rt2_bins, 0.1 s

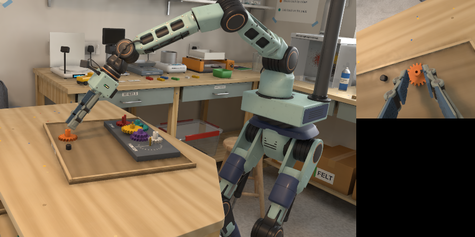R 769 -266 69, 56 -21 -80, -34 -94 1, 32. Camera 1342 765 441, -68 -67 -28, -72 69 8

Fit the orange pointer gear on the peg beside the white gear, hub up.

0 130 127 125 128 128 128 196
